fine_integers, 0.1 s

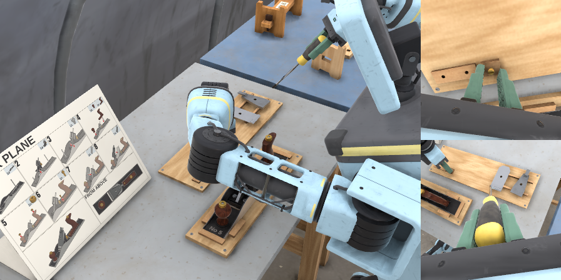R 421 -296 263, 53 38 -76, 57 -82 -1, 29. L 552 18 36, -1 0 -100, -41 -91 0, 21. Base. Camera -51 990 1025, 42 -65 -63, -84 -54 0
42077,-29613,26290,-26358,-8285,-9643,2908,55227,1783,3579,30677,-6644,-94,2148,0,0,0

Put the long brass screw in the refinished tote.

42060,-29615,26328,-26350,-8285,-9661,0,55199,1707,3533,30671,-6647,-65,2148,-5,-14,0
